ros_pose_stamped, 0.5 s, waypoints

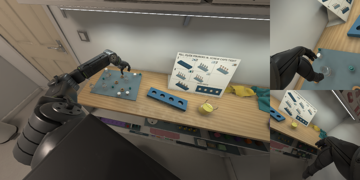R 309 -477 1173, 0 0 -100, 100 0 0, 81, tips 13 -10 103, 18 89 104, 3 90 105, -11 90 102, -24 88 86. L 559 410 987, 0 -1 -100, -97 22 0, 50, tips 12 -8 104, 20 -70 105, 5 -71 105, -8 -33 55, -18 -33 50. Base. Head 32 52. Camera 116 40 1473, 52 33 -78, 53 -85 0
right_pose: {position: {x: 0.3085, y: -0.4771, z: 1.1735}, orientation: {x: -0.707, y: -0.707, z: 0.000, w: 0.001}}
right_gripper: {position: 0.0806}
right_thumb: {thumb_x: 0.0125, thumb_y: -0.0104, thumb_z: 0.1033}
right_index: {index_x: 0.0177, index_y: 0.0890, index_z: 0.1043}
right_middle: {middle_x: 0.0033, middle_y: 0.0896, middle_z: 0.1053}
right_ring: {ring_x: -0.0105, ring_y: 0.0899, ring_z: 0.1022}
right_little: {little_x: -0.0237, little_y: 0.0878, little_z: 0.0858}
left_pose: {position: {x: 0.5592, y: 0.4102, z: 0.9867}, orientation: {x: 0.622, y: -0.783, z: 0.004, w: 0.002}}
left_gripper: {position: 0.0497}
left_thumb: {thumb_x: 0.0125, thumb_y: -0.0082, thumb_z: 0.1043}
left_index: {index_x: 0.0198, index_y: -0.0703, index_z: 0.1053}
left_middle: {middle_x: 0.0052, middle_y: -0.0707, middle_z: 0.1051}
left_ring: {ring_x: -0.0085, ring_y: -0.0333, ring_z: 0.0552}
left_little: {little_x: -0.0180, little_y: -0.0329, little_z: 0.0500}
base: {forward: 0.0000, left: 0.0000, turn_left: 0.000}
head: {pan: 0.563, tilt: 0.902}

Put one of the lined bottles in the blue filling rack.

right_pose: {position: {x: 0.3084, y: -0.4770, z: 1.1735}, orientation: {x: -0.707, y: -0.707, z: 0.000, w: 0.001}}
left_pose: {position: {x: 0.5629, y: 0.4133, z: 0.9179}, orientation: {x: 0.622, y: -0.783, z: 0.000, w: -0.002}}
left_thumb: {thumb_x: 0.0130, thumb_y: -0.0078, thumb_z: 0.1045}
left_index: {index_x: 0.0198, index_y: -0.0705, index_z: 0.1053}
left_middle: {middle_x: 0.0052, middle_y: -0.0699, middle_z: 0.1053}
left_ring: {ring_x: -0.0085, ring_y: -0.0334, ring_z: 0.0543}
left_little: {little_x: -0.0176, little_y: -0.0335, little_z: 0.0502}
base: {forward: -0.0001, left: 0.0000, turn_left: 0.000}
